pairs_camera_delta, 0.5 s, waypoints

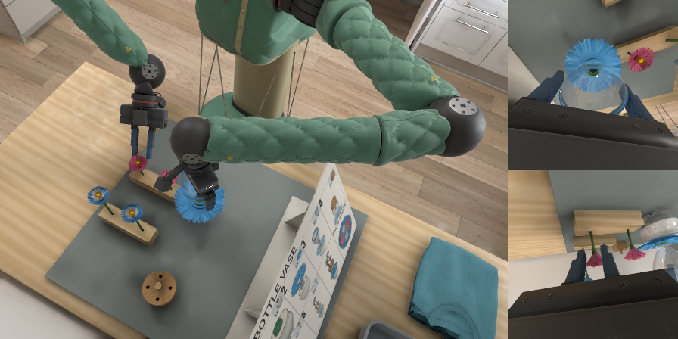R -294 -42 971, -12 97 19, 99 12 4, 26. L -130 42 876, -8 47 88, -51 -78 36, 98. Base. Camera 1807, 9 -47 -88

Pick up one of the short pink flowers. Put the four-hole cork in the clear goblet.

R: position x=+0 y=+1 z=+1 rotation rx=-0.1 ry=+0.0 rz=-0.2 | L: position x=-2 y=-14 z=-66 rotation rx=+0.0 ry=-0.4 rz=+0.0 | base forward=+0 left=+0 turn_left=+0.0
